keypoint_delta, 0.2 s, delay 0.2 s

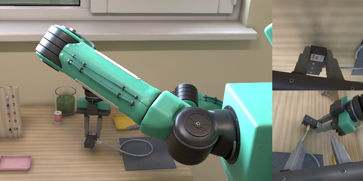R 17 752 1255, -79 55 28, -17 -63 76, 50. L -108 853 1314, -2 96 -28, 99 -1 -11, 29. Camera 901, 2 46 89, 100 -5 0

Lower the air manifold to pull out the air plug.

R502497499500500501500500501 L510505504449500503510499508
